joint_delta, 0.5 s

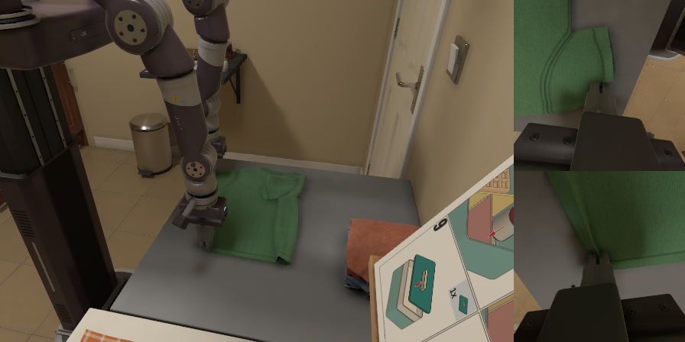R joints -6 79 54 38 -1 9 -83, 385 -158 814, 0 0 -100, 100 -1 0, 3. L joints -15 85 35 73 0 -12 -76, 308 122 814, 0 0 -100, -100 1 0, 2. Torso joints 980. Base. Camera 618 -762 1424, -16 83 -54, 98 19 1

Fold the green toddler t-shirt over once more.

R500487506509499499501499 L503463508529501500496500 B500500500
